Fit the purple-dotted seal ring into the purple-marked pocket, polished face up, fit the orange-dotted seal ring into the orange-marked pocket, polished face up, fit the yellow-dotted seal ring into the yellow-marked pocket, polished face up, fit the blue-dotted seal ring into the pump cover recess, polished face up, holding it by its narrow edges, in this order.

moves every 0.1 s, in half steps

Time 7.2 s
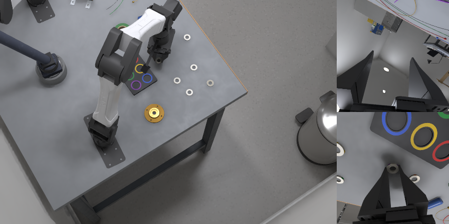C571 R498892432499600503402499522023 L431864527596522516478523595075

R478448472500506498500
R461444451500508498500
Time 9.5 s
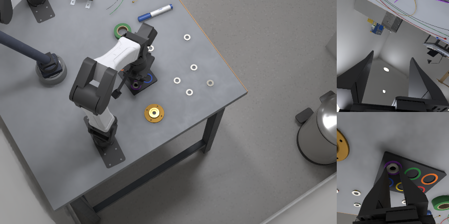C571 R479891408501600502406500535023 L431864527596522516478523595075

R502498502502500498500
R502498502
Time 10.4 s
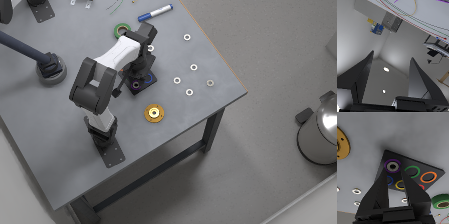C571 R479889409501600502406500535029 L431864527596522516478523595075

R521464580498498504500
R529474604
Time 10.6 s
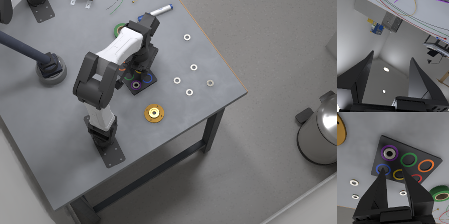C571 R481885416500600501406500534034 L431864527596522516478523595075

R533486610496498504500
R531504606496498506500
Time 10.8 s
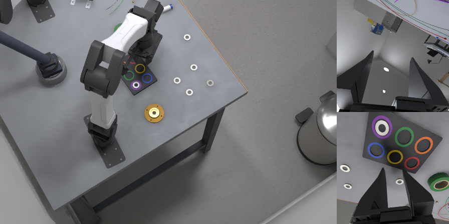C571 R485883427500600501406500534034 L431864527596522516478523595075

R528516596496498506500
R519526575
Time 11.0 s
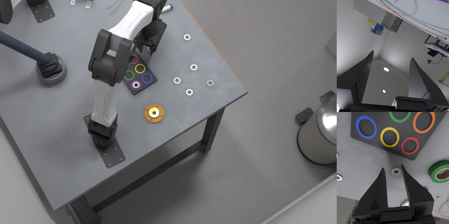C571 R488884437499600500406499533034 L431864527596522516478523595075

R511530553496500504500
R502532528
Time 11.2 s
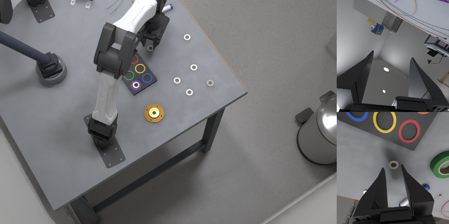C571 R490886443499600499405499533034 L431864527596522516478523595075

R497530516
R495520508
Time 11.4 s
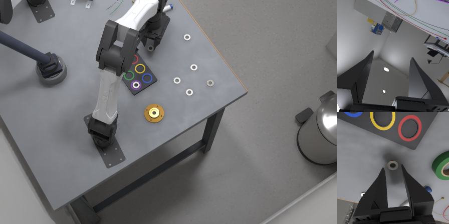C571 R490888444498600498405499533034 L431864527596522516478523595075

hold
hold
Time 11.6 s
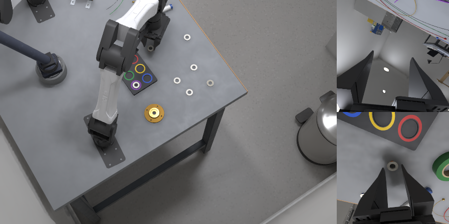C571 R490889444498600498405499533034 L431864527596522516478523595075

R498518506502498500500
R502524506504498498500
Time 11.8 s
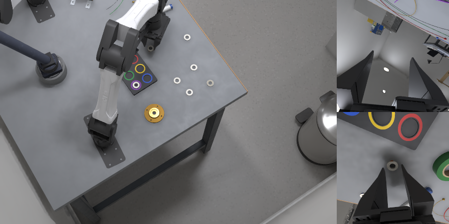C571 R491889444498600499405499532034 L431864527596522516479523595075

R500528504
R498522502502498500500
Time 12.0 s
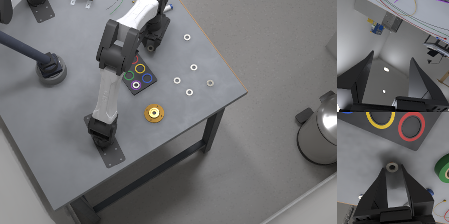C571 R491891444499600500405499532034 L431864527596522516478523595075

R498516502
R498512502
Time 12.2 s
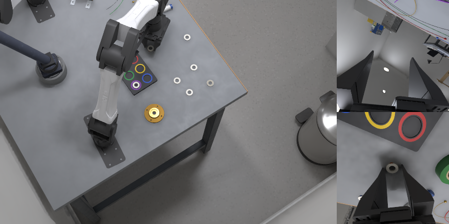C571 R491892445499600501405499532034 L431864527596522516479523595075

hold
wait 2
R498508500500498500496
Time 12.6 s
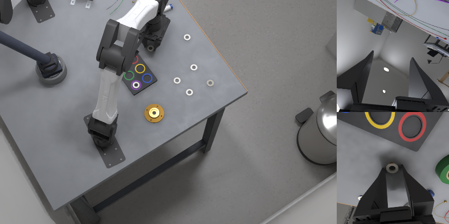C571 R491892445499600501405499532034 L431864527596522516478523595075

R498506500500498500487
hold
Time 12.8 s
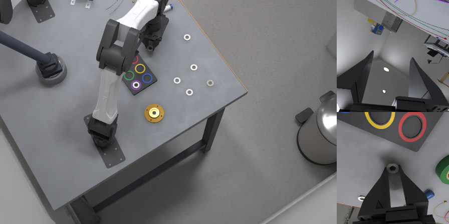C571 R491892445499600501405499532023 L431864527596522516478523595075

R498506500500500502500
hold
R498504502500498500497
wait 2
R496484500502500500500
R490462493502500498500
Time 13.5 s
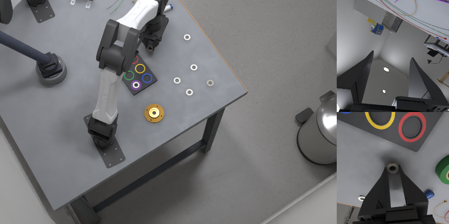C571 R491892444499600500405499532023 L431864527596522516478523595075

R471450478500498496500
R448446462500496496500
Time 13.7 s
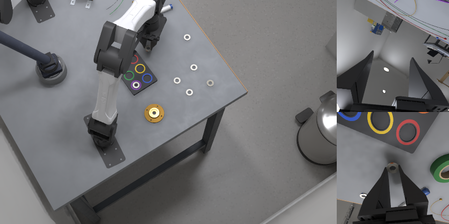C571 R488887442500600500405500531023 L431864527596522516478523595075

R431456451502496496500
R427468447502496496500
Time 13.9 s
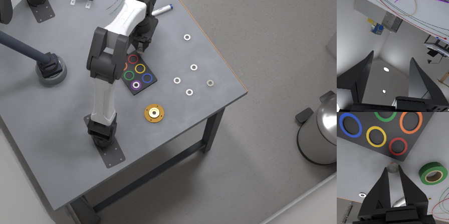C571 R481884437501600501404500530023 L431864527596522516478523595075

R426486443500496496500
R431500449500496496500
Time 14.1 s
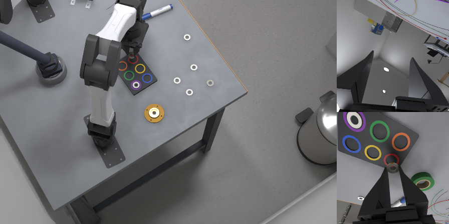C571 R474883432501600501404501528023 L431864527596522516478523595075

R447510460502496498500
R464514474502498498500
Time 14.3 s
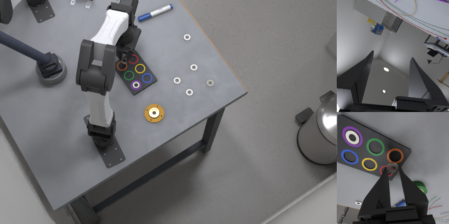C571 R469884429501600501404501526023 L431864527596522516478523595075

R481518485500500498500
R489520489498500498500
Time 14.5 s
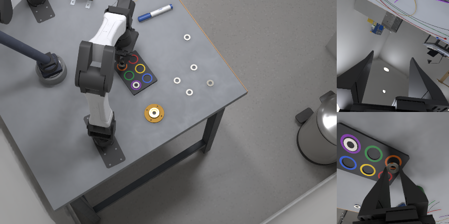C571 R467886427501600500403501526023 L431864527596522516478523595075

R496514496
hold
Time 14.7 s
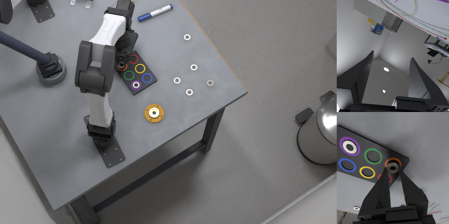C571 R467887426501600499403501526023 L431864527596522516478523595075

hold
hold
R500512500
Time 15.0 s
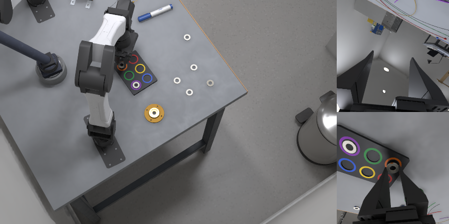C571 R467887426501600499403501525023 L431864527596522516478523595075

R500520500504500498500
R500520502
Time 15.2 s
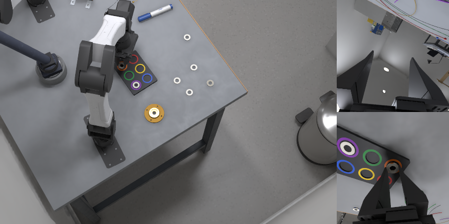C571 R467889426501600500403501526023 L431864527596522516478523595075

R500516504504500498500
R502510504
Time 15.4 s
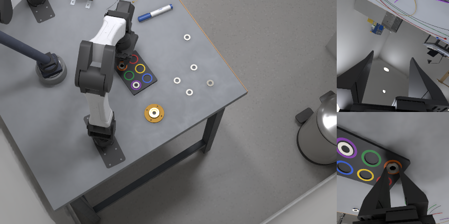C571 R467890426501600501403500526023 L431864527596522516478523595075

R502508502
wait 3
R500502502502500498505
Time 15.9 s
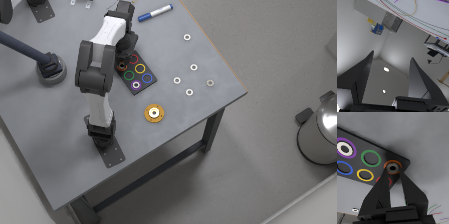C571 R467890427501600502403501526023 L431864527596522516478523595075

R502496504
hold
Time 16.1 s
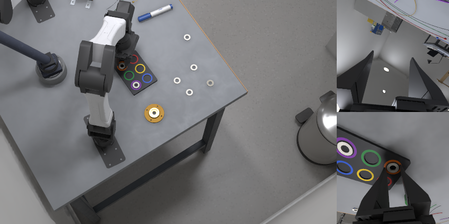C571 R467890427501600502403501526028 L431864527596522516478523595075

R500496504502500500500
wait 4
R508480501502502500500
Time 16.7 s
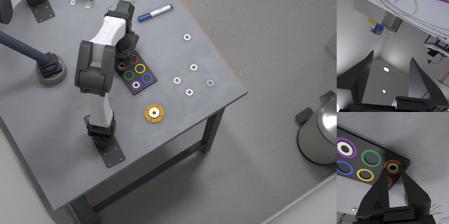C571 R467890427501600502403501526028 L431864527596522516478523595075

R520464497504504502506
R549454489504510502500
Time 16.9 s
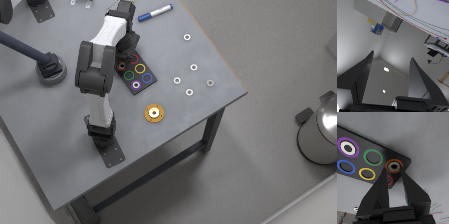C571 R468888426500600501404500527034 L431864527596522516478523595075

R577456483504516502500
R596466474500520502500
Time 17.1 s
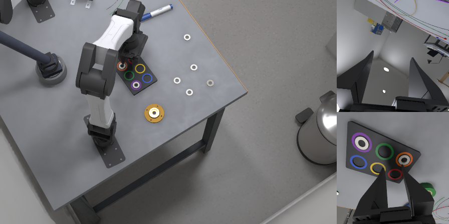C571 R475885424500600501405500532034 L431864527596522516478523595075

R604478471498522504500
R606490467498522506500
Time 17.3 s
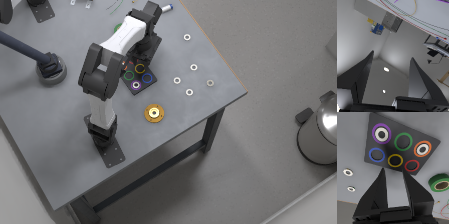C571 R483883422500600501407500538034 L431864527596522516478523595075

R609502463497522508500
R605510463497520508500
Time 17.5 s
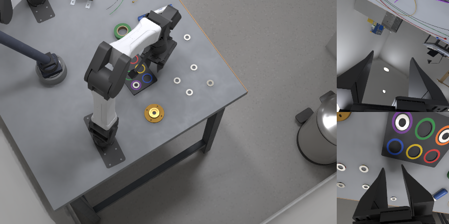C571 R494882420500600501411499545034 L431864527596522516479523595075

R596516468498520506500
R578520479500516504500
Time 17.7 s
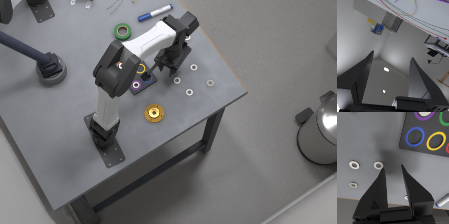C571 R507884416498600500415498553034 L431864527596522516479523595075

R559524488502512502500
R533526490502508502500
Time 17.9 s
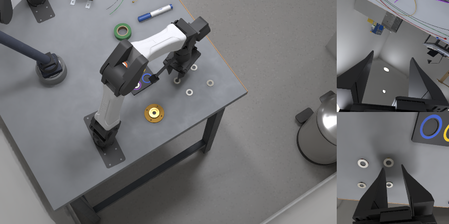C571 R512885414498600500418498557034 L431864527596522516478523595075

R515528493500504502500
hold
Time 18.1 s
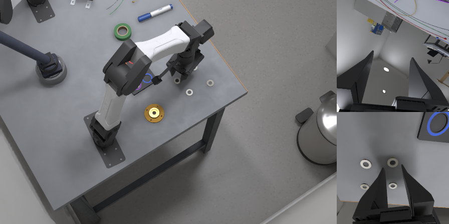C571 R514887413498600501419498559034 L431864527596522516478523595075

R500516498
hold
hold
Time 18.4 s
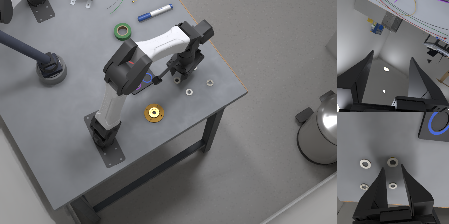C571 R514888414498600501419498559034 L431864527596522516478523595075

R500520498502500500500
R500530500502502498500
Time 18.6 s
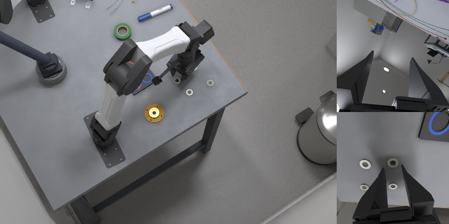C571 R514888414499600501419498559034 L431864527596522516478523595075

R498532500502502498500
R500526500502504498500
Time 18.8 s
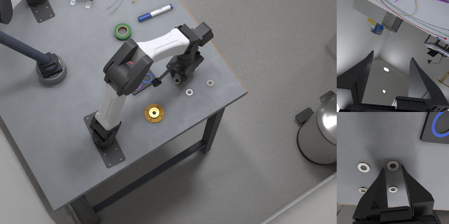C571 R514891414500600502419499559034 L431864527596522516478523595075

R500520500
hold
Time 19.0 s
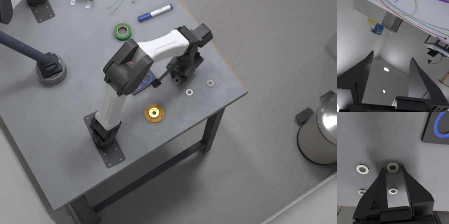C571 R514892414500600502420499560034 L431864527596522516478523595075

R498510500
hold
hold
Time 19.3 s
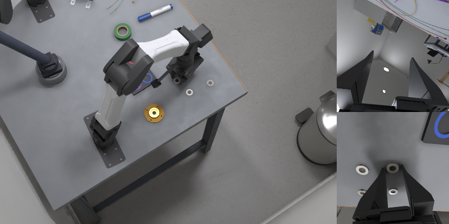C571 R514893414500600502420499560034 L431864527596522516478523595075

R500508498
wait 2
R498506500500500500496
R500504500500500500487
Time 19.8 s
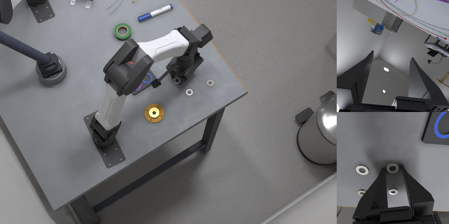C571 R514893414500600502420499559030 L431864527596522516479523595075

hold
hold
hold
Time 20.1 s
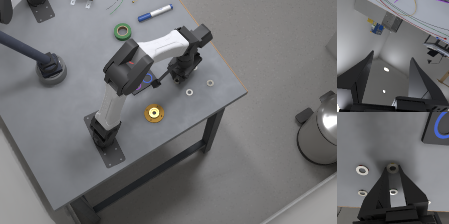C571 R514893414500600502420499560023 L431864527596522516478523595075

R496482504500500498497
R487462507500498496500
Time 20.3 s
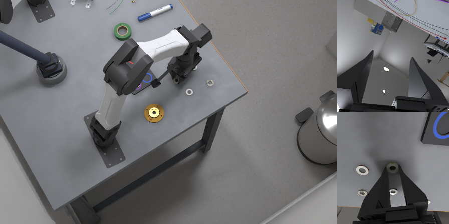C571 R513892413500600501420499559023 L431864527596522516478523595075

R463450514500496498500
R438446522500492498500
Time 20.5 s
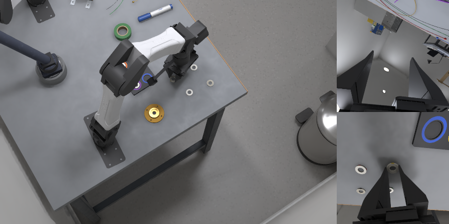C571 R509888415499600501418499558023 L431864527596522516479523595075

R420452529500490496500
R408466528500488496500
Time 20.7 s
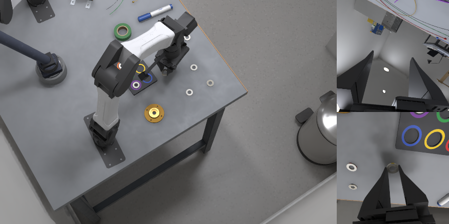C571 R501884419501600503416499554023 L431864527596522516479523595075

R404484528500488496500
R408500528500490496500
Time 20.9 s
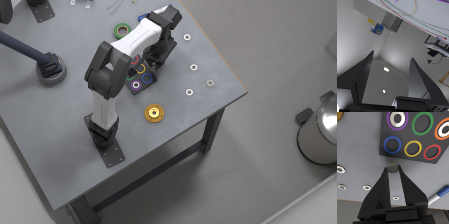C571 R494883421501600503414499551023 L431864527596522516478523595075

R426508521500494496500
R449512517500496496500
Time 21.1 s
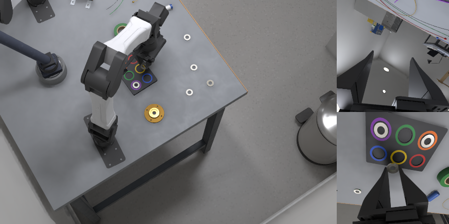C571 R485884424501600503412500548023 L431864527596522516478523595075

R471518508500496498500
R486520501498498498500
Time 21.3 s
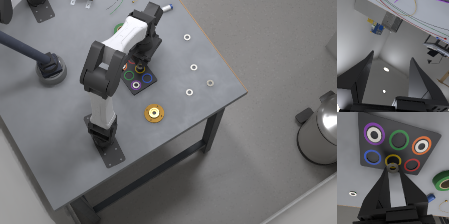C571 R483886424501600502412500547023 L431864527596522516478523595075

R494516498
hold
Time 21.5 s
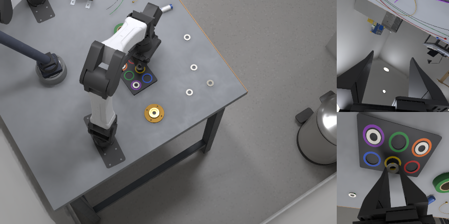C571 R482887424501600502412500547023 L431864527596522516478523595075

R498508500498500500500
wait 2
R500514500500500498500
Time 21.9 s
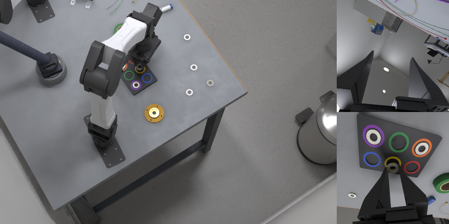C571 R482887424501600502412500547023 L431864527596522516479523595075

R500522500502500498500
R500524500502500498500
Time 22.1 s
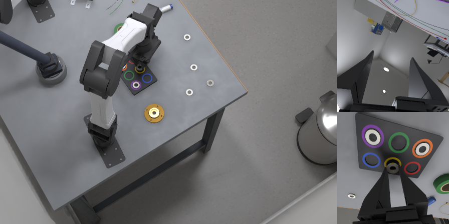C571 R482888424502600503412500547023 L431864527596522516478523595075

R500520500502500498500
R500516500
